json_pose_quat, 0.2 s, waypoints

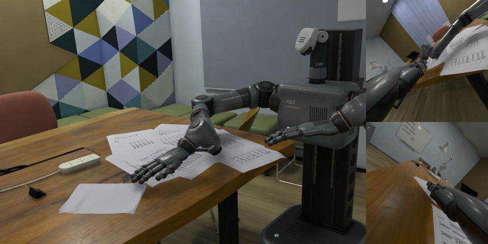R 766 -152 745, 34 -4 -94, 92 -22 34, 28, tips 58 103 74, 33 143 96, 6 153 101, -22 144 97. L 499 165 844, 15 -28 -95, -51 80 -31, 28, tips 57 -103 74, 33 -142 97, 6 -153 101, -22 -144 96. Camera 1401 624 1258, -66 -70 -29, -71 70 -7
{"right": {"position": [0.766, -0.152, 0.745], "rotation": [0.124, 0.771, 0.613, 0.120], "gripper": 0.028, "thumb": [0.058, 0.103, 0.074], "index": [0.033, 0.143, 0.096], "middle": [0.006, 0.153, 0.101], "ring": [-0.022, 0.144, 0.097]}, "left": {"position": [0.499, 0.165, 0.844], "rotation": [0.033, -0.272, 0.949, -0.156], "gripper": 0.028, "thumb": [0.057, -0.103, 0.074], "index": [0.033, -0.142, 0.097], "middle": [0.006, -0.153, 0.101], "ring": [-0.022, -0.144, 0.096]}}

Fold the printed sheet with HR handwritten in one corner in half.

{"right": {"position": [0.766, -0.152, 0.739], "gripper": 0.029, "index": [0.034, 0.142, 0.097], "middle": [0.006, 0.153, 0.102]}, "left": {"position": [0.500, 0.165, 0.839], "thumb": [0.058, -0.103, 0.074], "index": [0.033, -0.142, 0.096], "middle": [0.006, -0.152, 0.102]}}
